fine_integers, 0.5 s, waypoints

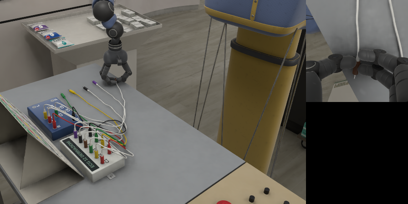R 391 -477 5, 0 0 -100, 85 -53 0, 2, tips 0 -13 157, 15 11 159, -15 12 159. Base. Camera 1382 607 836, -64 -55 -54, -67 75 3
39096,-47736,488,27472,15195,1,175,0,-1265,15720,1517,1087,15900,-1517,1232,15906,0,0,0

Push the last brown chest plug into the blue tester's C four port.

43846,-46252,10256,27739,15949,1762,0,0,-569,15331,1517,464,15612,-1517,423,15622,-2,-4,-3
